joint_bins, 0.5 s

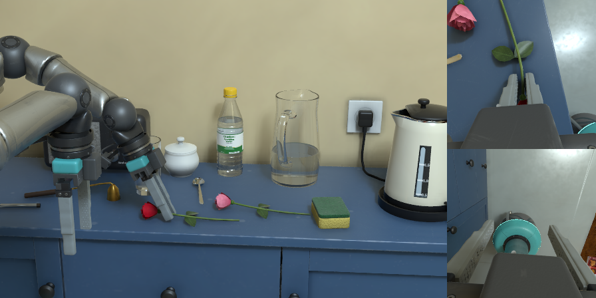R joints 109 18 -89 88 -72 97 -108, 401 3 127, 0 0 -100, 0 -100 0, 80. L joints -45 122 26 98 101 -42 21, 492 337 18, 43 -5 -90, -12 -99 0, 11. Torso joints 82. Camera 716 -982 620, -8 94 -33, 100 8 0

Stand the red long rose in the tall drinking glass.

128 128 128 128 128 128 128 255 128 128 128 128 128 128 128 12 128
